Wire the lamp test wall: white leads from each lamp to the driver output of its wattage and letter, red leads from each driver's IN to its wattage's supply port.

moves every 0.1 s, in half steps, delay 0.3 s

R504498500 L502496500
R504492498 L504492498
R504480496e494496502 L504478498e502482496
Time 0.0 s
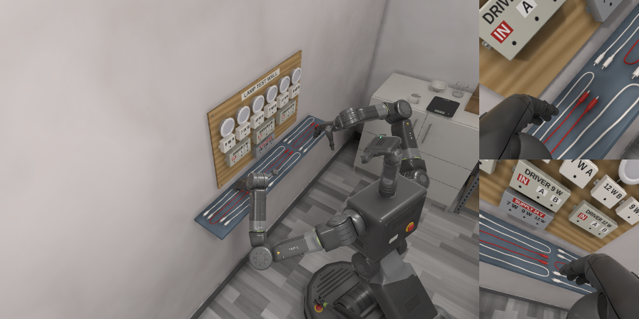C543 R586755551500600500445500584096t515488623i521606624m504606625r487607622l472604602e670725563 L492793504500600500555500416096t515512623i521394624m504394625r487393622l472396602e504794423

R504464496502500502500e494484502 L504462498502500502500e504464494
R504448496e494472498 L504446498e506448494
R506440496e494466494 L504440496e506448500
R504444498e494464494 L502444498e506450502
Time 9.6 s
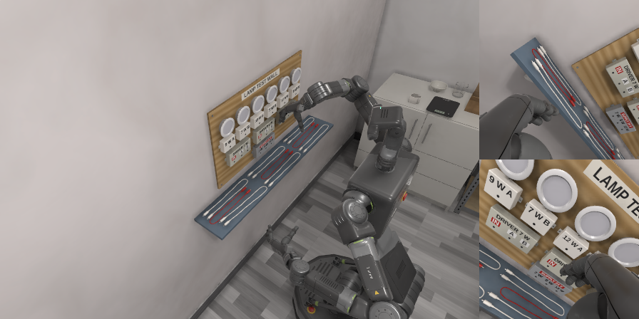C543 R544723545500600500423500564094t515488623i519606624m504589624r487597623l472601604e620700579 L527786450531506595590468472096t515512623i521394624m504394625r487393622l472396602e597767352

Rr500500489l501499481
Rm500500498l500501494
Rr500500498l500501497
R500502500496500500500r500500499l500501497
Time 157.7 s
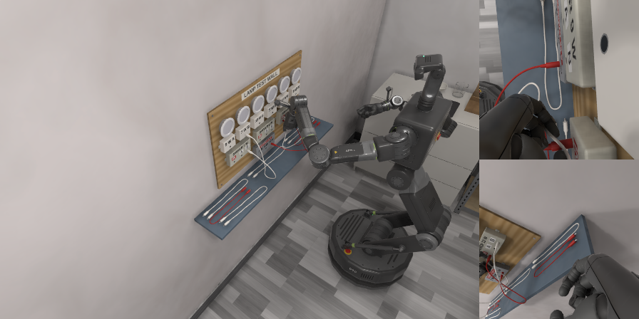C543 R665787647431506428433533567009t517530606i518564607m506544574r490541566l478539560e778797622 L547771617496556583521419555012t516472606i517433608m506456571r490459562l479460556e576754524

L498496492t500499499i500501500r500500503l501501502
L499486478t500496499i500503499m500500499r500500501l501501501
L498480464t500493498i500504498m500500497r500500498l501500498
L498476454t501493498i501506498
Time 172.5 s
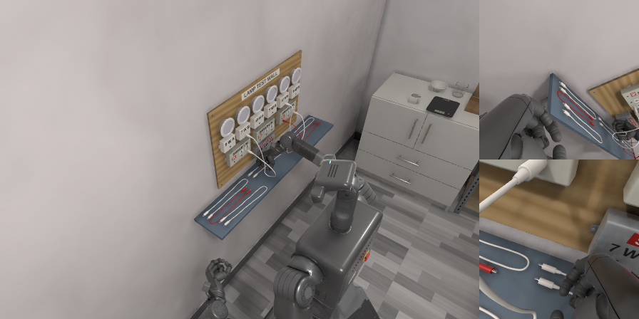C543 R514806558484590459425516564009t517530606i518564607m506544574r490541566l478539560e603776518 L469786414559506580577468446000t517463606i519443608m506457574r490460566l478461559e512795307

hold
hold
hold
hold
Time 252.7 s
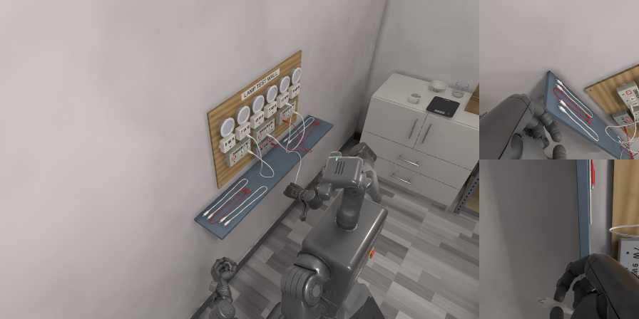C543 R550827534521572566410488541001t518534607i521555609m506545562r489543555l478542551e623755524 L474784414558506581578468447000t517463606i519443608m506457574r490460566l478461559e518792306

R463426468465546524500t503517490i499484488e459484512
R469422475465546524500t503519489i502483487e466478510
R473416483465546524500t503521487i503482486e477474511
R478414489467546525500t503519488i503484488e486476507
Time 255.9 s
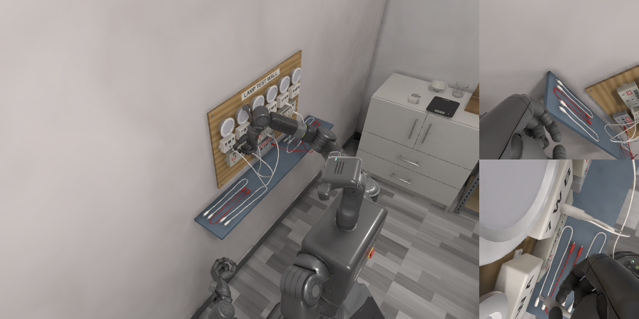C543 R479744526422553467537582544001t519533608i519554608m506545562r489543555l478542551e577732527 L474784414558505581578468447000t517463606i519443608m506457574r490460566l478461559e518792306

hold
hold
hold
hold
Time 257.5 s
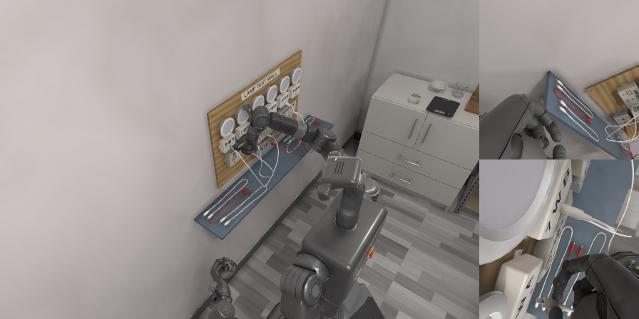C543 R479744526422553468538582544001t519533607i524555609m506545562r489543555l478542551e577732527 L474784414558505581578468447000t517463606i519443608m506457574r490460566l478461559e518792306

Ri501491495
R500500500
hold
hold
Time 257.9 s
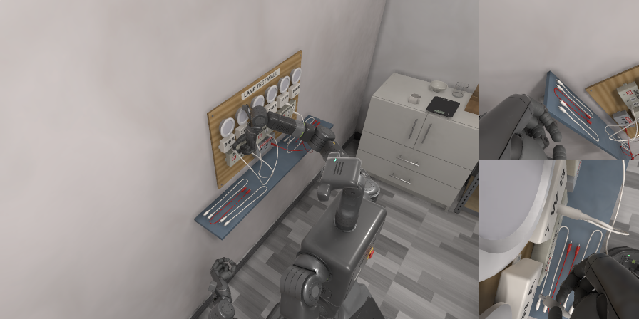C543 R478744527422555471543581539002t520533607i519554609m506545562r489543555l478542551e575730527 L474784414558506581578468447000t517463606i519443608m506457574r490460566l478461559e518793306

hold
hold
hold
R502500500502492504500
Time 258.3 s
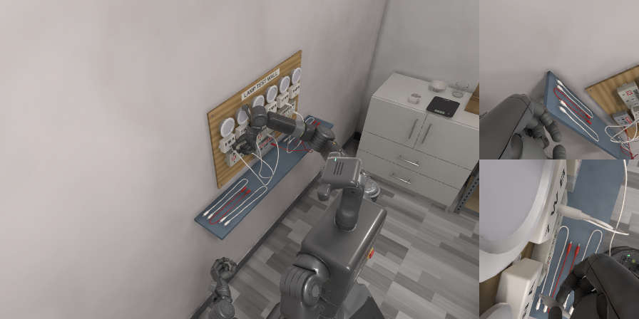C543 R478745527422555471543581539002t520533607i519555609m506545562r489543555l478542551e575730527 L474784414558506581578468447000t517463606i519443608m506457574r490460566l478461559e518793306

R502500502504486506500
R502500504506482508500
R500500508506484508500
R496500510
R492500510
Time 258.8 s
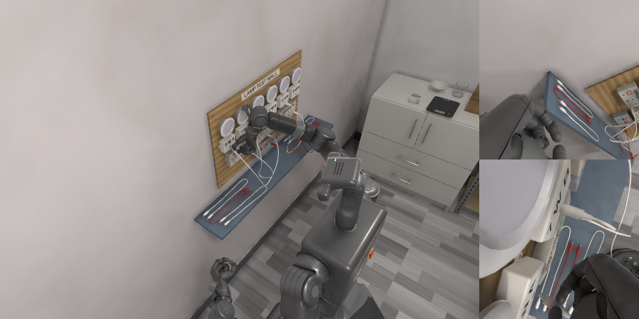C543 R478745527422554468540582542002t520533607i519555609m506545562r489543555l478542551e576731527 L474784414558505581578468447000t517463606i519443608m506457574r490460566l478461559e518793306

R494496508
R500494506502502502500
R504492510504508504500t500513492i502489492
R504494510506512506500t500512493i502489493
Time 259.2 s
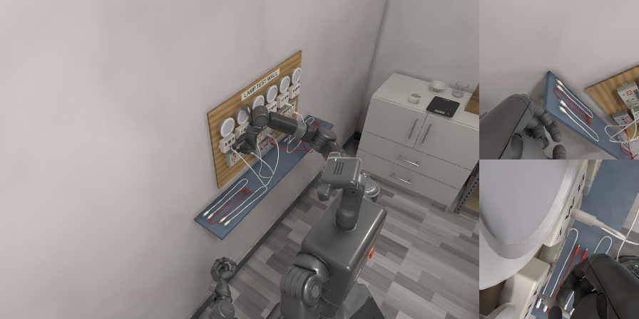C543 R478745529423552464533582547002t520533607i519555609m506545562r489543555l478542551e577732527 L474784414558505581578468447000t517463606i519443608m506457574r490460566l478461559e518793306

R500496510504510506500t500511494i501490493
R492492508t501512494i499487491
R488496507500502500500t500510495i499491494
R486496507t501512494i501489493
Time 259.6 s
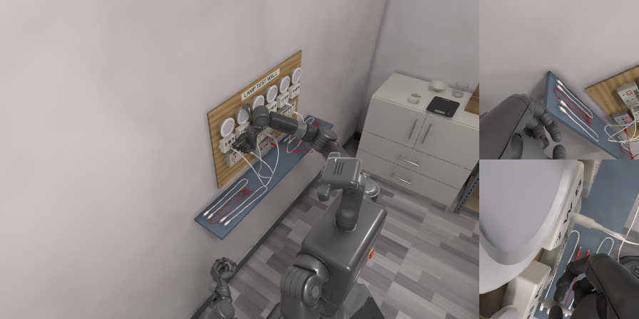C543 R478744530420551468534582547001t519535606i523555609m506545562r489543555l478542551e578732528 L474784414558505581578468447000t517463606i519443608m506457574r490460566l478461559e518793306

R490496506t502514493i503486491
Rt502516490i503484488
Rt502518489i504483487
hold
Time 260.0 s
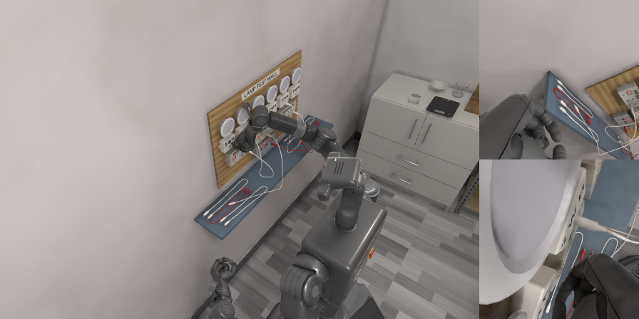C543 R476743532419550470534582547000t518540604i520550606m506545562r489543555l478542551e576732527 L474784414558505581578468447000t517463606i519443608m506457574r490460566l478461559e518793306

Rt502515491i503486489m500500498r500501499l500501499
Rt501510494i502490493m500501497r500501498l500501498
Rt501505497i502495496
R510498494t500503498i501497497m500500499
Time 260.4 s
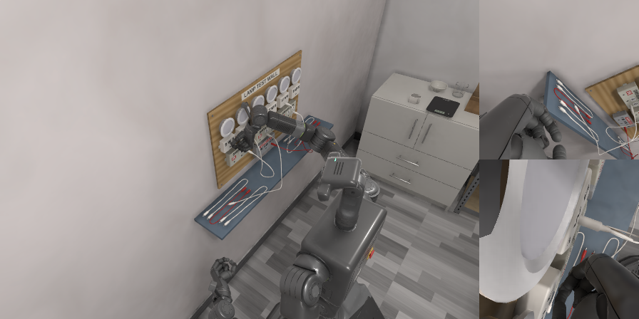C543 R475743532419550470534582547000t518540605i520550607m506545562r489543555l478542551e576731527 L474784414558505581578468447000t517463606i519443608m506457574r490460566l478461559e518793306

R531496481t500498500i499503499m500499505r500500503l500499501
R551500468502498500500t499491501i496512501m500499509r500497509l501498506
R568518451508492498500t500488501i498515501m500498512r500497508l502496510
R567546445518484495500i498512501r500498508
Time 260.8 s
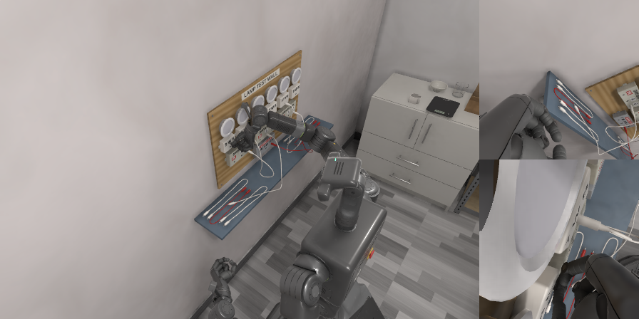C543 R476743531419550470534582547000t518540605i523550607m506546560r490544554l477543549e576732527 L474784414558505581578468447000t517463606i519443608m506457574r490460566l478461559e518793306

R544576448530472493500m500500505r500499505
R518600457536464490500t500499500i499501500m500500503l500500502
R502612464540460490500e514530501
R498616466543460488500t500501501
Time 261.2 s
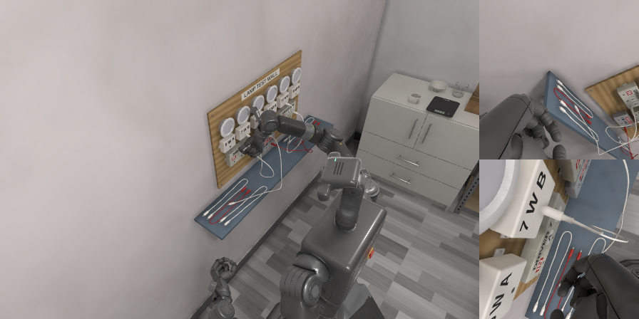C543 R485745525420552470533580550007t517531606i519563608m507544570r490541562l479539556e587735530 L474784414558505581578468447000t517463606i519443608m506457574r490460566l478461559e518793306

R498618466542460490500i500499500
R498616464542460490500
R498616466542460490500t500501500
R493612470542460490500e484536491
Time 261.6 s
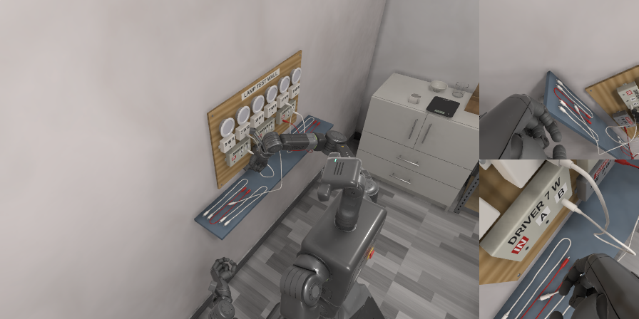C543 R490767516432566467520559578011t518529606i518565608m506544574r490540566l479539560e590741530 L474784414558505581578468447000t517463606i519443608m506457574r490460566l478461559e518793306

R485608479542460490500e476532489
R470594493540462492500e468528489
R454582510540464492500e457526486
R445562524536466492500
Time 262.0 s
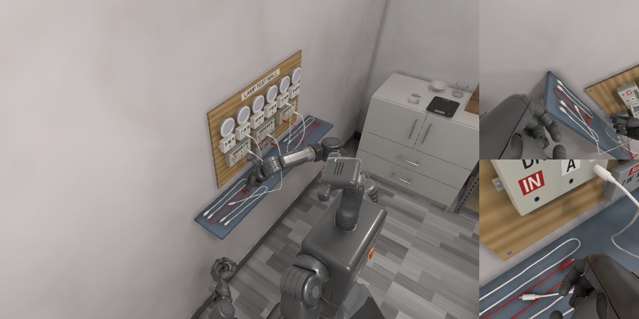C543 R489791509446579471500534594010t518530607i518565608m506544574r490540566l479539560e588749528 L474784414558506581578468447000t517463606i519443608m506457574r490460566l478461559e518793306

R447540530530474493500
R461524524520482495500
R479510515510492498500
hold
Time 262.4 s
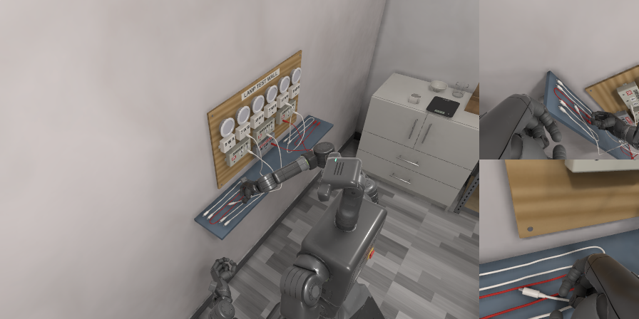C543 R482808510457588482476509597009t518530606i518565608m506544574r490540566l479539560e581754526 L474784414558505581578468447000t517463606i519443608m506457574r490460566l478461559e518793306

hold
hold
R488510497
R474522493500502500500
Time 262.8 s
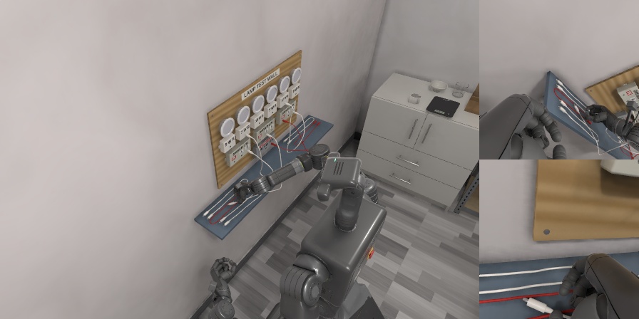C543 R477811513460591487468500595009t518530606i518565608m506544574r490540566l479539560e577755525 L474784414558505581578468447000t517463606i519443608m506457574r490460566l478461559e518793306

R468530491
R474530493
R488530497500502502500
R496528500e492510494
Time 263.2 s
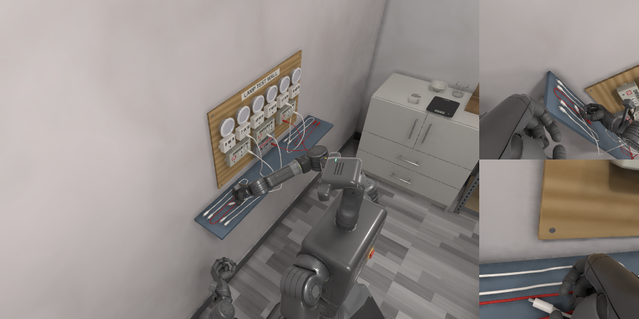C543 R474814512460591487469500595009t518530606i518565608m506544574r490540566l479539560e575756523 L474784414558505581578468447000t517463606i519443608m506457574r490460566l478461559e518793306

R502518502
hold
hold
R502506502500500498500t500502499i500497499m500500499r500500499l500500499
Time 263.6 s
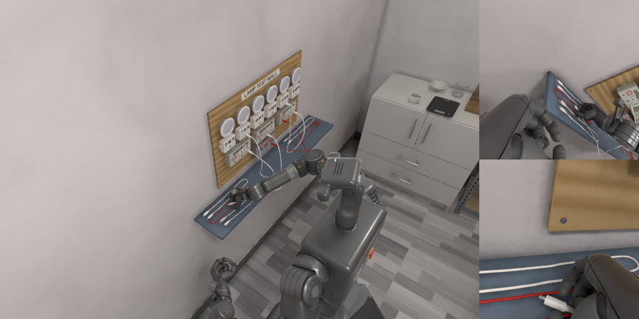C543 R471819511459590487470500595009t518530606i518564608m506544574r490540566l479539560e571759521 L474784414558505581578468447000t517463606i519443608m506457574r490460566l478461559e518793306

Rt500504498i500495498m500500497r500500497l501500497
Rt500510497i501490496
Rt501516493i503486493m500500497r500500497l501501497
R502504500t502517492i503485492m500500497r500500497l501500497
Rt501516492m500500497l500500498
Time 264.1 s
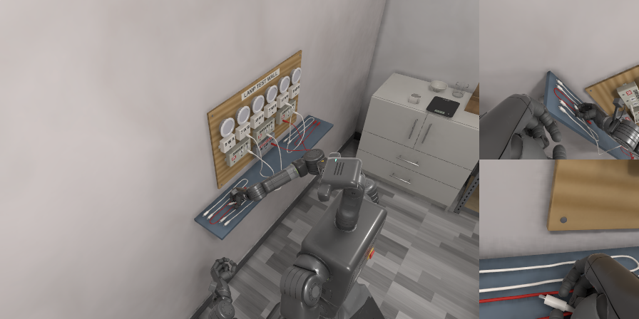C543 R471819511459590487470500595007t518531605i518563606m507544573r490540565l479539558e571759521 L474784414558505581578468447000t517463606i519443608m506457574r490460566l478461559e518793306

Rt501516492i501484492m500500497r500500497l500500498
R500504502t502516491i503483491m500500497l500501498
R500490502t502517490i503482490m500500497r500501497l500501498
R500466502t502518489i503482489m500500497l500501498
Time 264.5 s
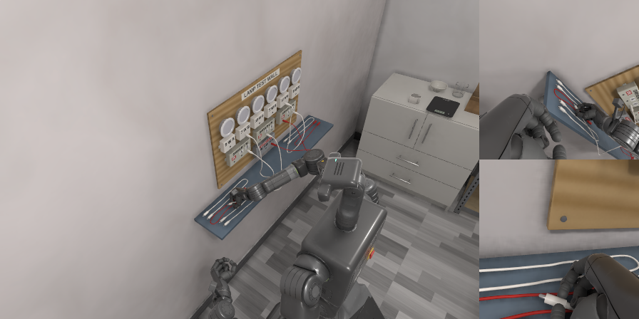C543 R471819511459590487470500595000t519537604i520559606m507544570r490540561l479539555e571759521 L474784414558505581578468447000t517463606i519443608m506457574r490460566l478461559e518793306

R500454502
R500464502i504482488m500501498r500501498l500501499
hold
hold
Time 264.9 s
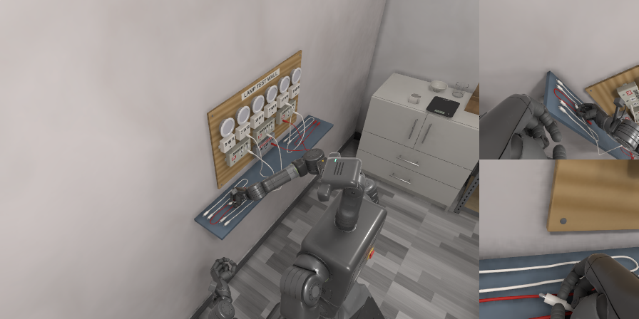C543 R471817511460591487470500595000t519538605i518558607m507544565r490541558l478540552e571758521 L474784414558505581578468447000t517463606i519443608m506457574r490460566l478461559e518793306

Rt502518488m500501499r500502499
R502496502
R508478502492506502500
R514456507484514503500
R522424511472526505500e523466517
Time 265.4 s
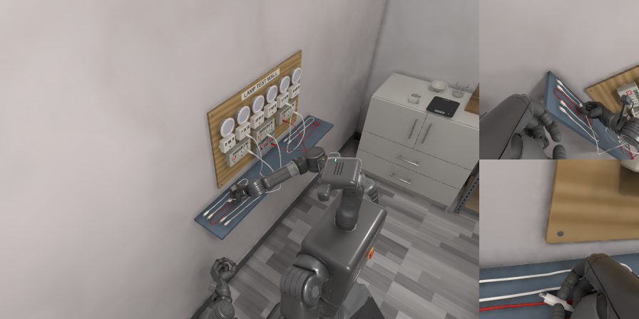C543 R471813512460591487470500595000t519538606i518558608m507545563r490542556l478541551e571756522 L474784414558505581578468447000t517463606i519443608m506457574r490460566l478461559e518793306

R529404513464534504500e525458519
R533390513460538504500e529454519
R535388514458538504500e531458517
R535384516456538506500
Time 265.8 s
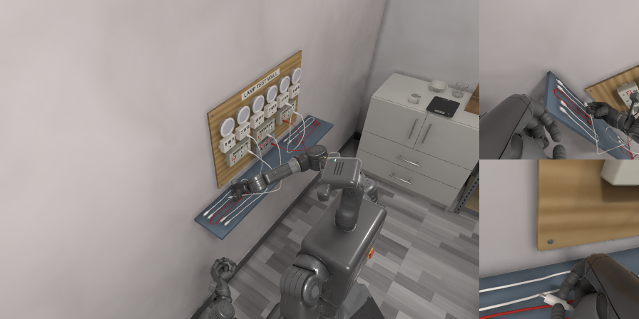C543 R473806512457588482478509597000t519538606i518558608m507546563r490543556l478541551e574754524 L474784414558505581578468447000t517463606i519443608m506457574r490460566l478461559e518793306

R535384516456538506500
R535384516456538506500
R533386515458538506500
R531386517456538506500e518458507
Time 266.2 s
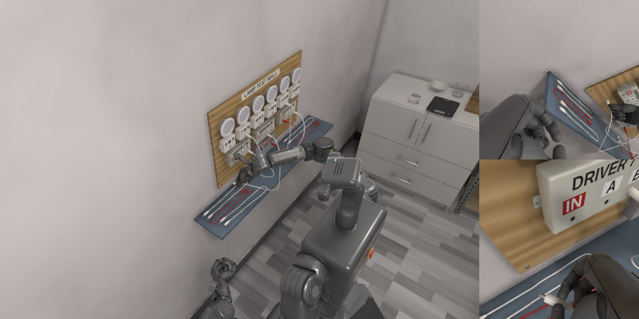C543 R479784515447580471502535594000t519538606i518558608m507546563r490543556l478541551e579745527 L474784414558505581578468447000t517463606i519443608m506457574r490460566l478461559e518793306

R523392519456538506500
R505404528458538506500
R484424535460536504500
R468448539466530504500
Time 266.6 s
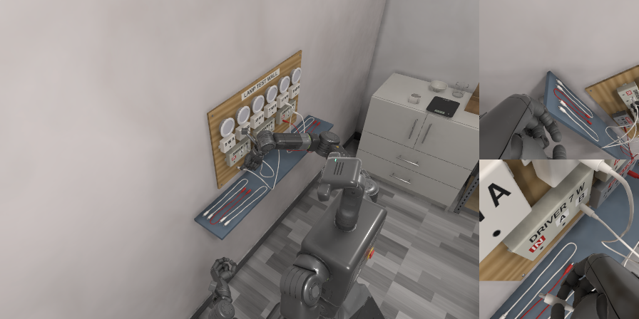C543 R485762517436568465522560577000t519538606i518558608m507546563r490543556l478541551e584739529 L474784414558505581578468447000t517463606i519443608m506457574r490460566l478461559e518793306

R464470534474522503500
R477488523486512501500
R492496510
hold
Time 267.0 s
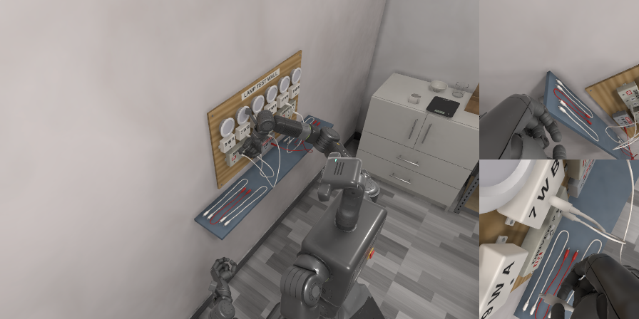C543 R484745523425556465535579551000t519538606i518558608m507546563r490543556l478541551e580733528 L474784414558505581578468447000t517463606i519443608m506457574r490460566l478461559e518793306

hold
hold
hold
hold
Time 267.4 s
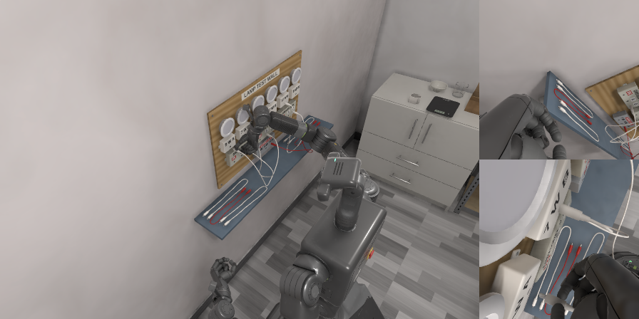C543 R480744526423554465537582544000t519538606i518558608m507546563r490543556l478541551e577732527 L474784414558505581578468447000t517463606i519443608m506457574r490460566l478461559e518793306

R500498500
hold
hold
hold
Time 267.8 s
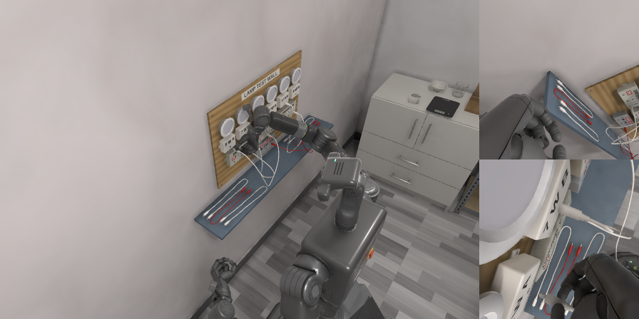C543 R480744526423554466537582544000t519538606i518558608m507546563r490543556l478541551e577732528 L474784414558505581578468447000t517463606i519443608m506457574r490460566l478461559e518793306

hold
R494496508502500502500
R485494513502502504500
R481496515502502504500
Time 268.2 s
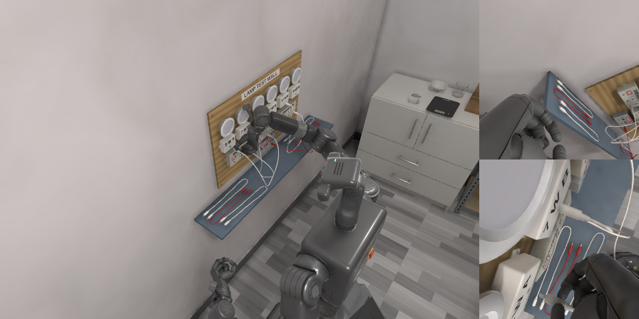C543 R480744526423554466537582544000t519538606i518558608m507546563r490543556l478541551e577732527 L474784414558505581578468447000t517463606i519443608m506457574r490460566l478461559e518793306

R485498513502502504500
R492498510504506504500
R496498506506512506500
R494498508
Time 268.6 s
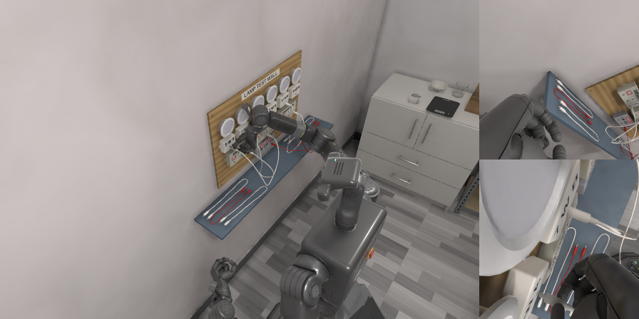C543 R478743528422552467536582545000t519538606i518558608m507546563r490543556l478541551e576732527 L474784414558505581578468447000t517463606i519443608m506457574r490460566l478461559e518793306

R490496510
R485494513500502502500
R481494515
R483494513
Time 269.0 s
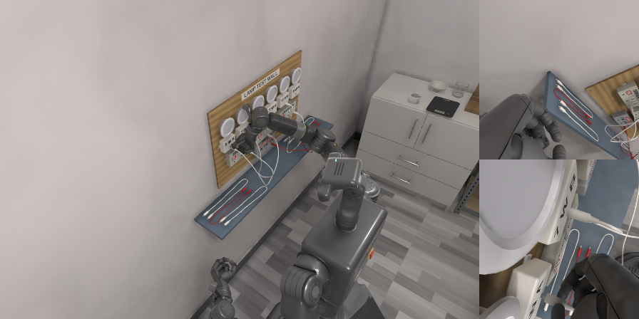C543 R477743529419551472536582545000t518538606i518558608m507546563r490543556l478541551e576733527 L474784414558505581578468447000t517463606i519443608m506457574r490460566l478461559e518793306

hold
hold
hold
hold
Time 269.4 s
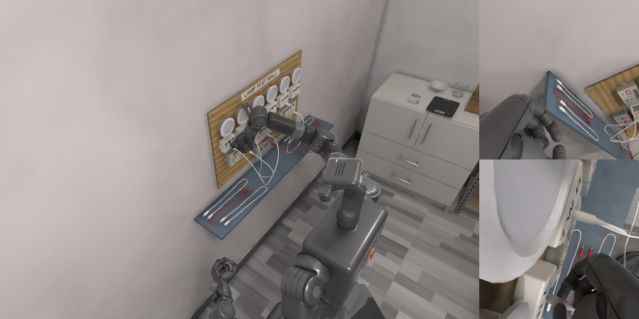C543 R475743530418551472536582544000t517538605i518559608m507546563r490543556l478541551e574732526 L474784414558505581578468446000t517463606i519443608m506457574r490460566l478461559e518793306

hold
R500496500
R506498494
R506498494
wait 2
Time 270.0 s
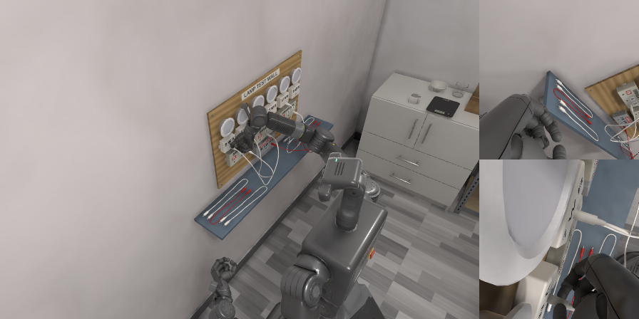C543 R475743530418551473536582545000t517538605i518559608m507546563r490543556l478541551e574732527 L474784414558506581578468447000t517463606i519443608m506457574r490460566l478461559e518793306

R504496496
hold
Rt501509495i502490494
Rt499500500i500499500
Rt500499500i500501500
Rt500498500i500502500
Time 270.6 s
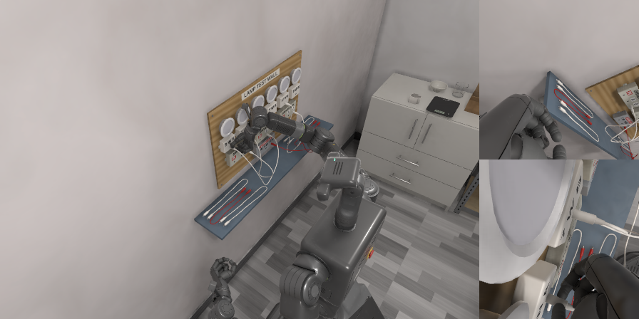C543 R475743530418550472536582545000t518538605i518558608m507546563r490543556l478541551e575733527 L474784415558505581578468447000t517463606i519443608m506457574r490460566l478461559e518793306

Rt500497500i500502500
Rt500497500i500502500
Rt500495500i499504499m500499504r500498504l500499501
Rt500495501i499504499m500498507l501497503
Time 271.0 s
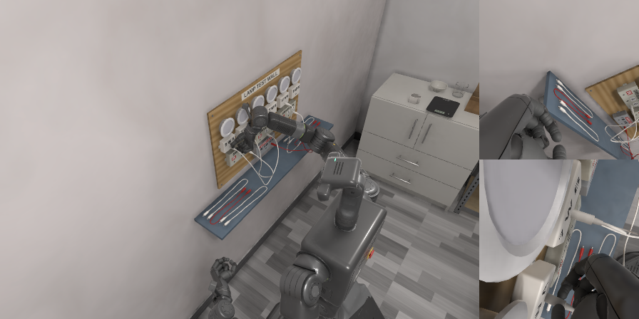C543 R476743530418550472535582545001t518537606i518560608m507546563r490543556l478541551e575733527 L474784414558506581578468447000t517463606i519443608m506457574r490460566l478461559e518793306

Ri500502500m500498507r500498507l501498505
Rm500499507
Ri500499500l500500503
Rr500500502e486524495
